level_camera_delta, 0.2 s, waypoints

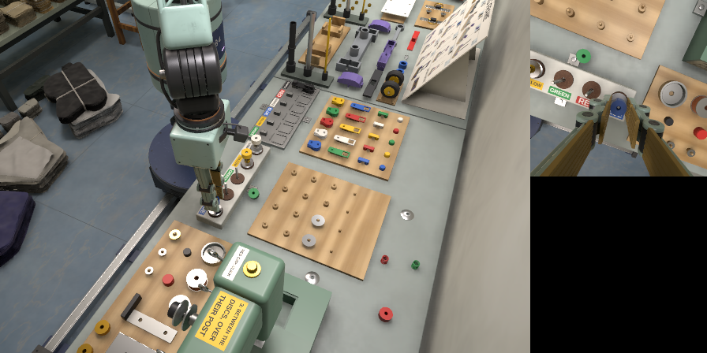R -119 728 558, 0 100 -1, -20 -1 -98, 25. Base. Camera 1590, 0 76 65, 100 0 0

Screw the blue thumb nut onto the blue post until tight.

R500500501500540500495 B500500500
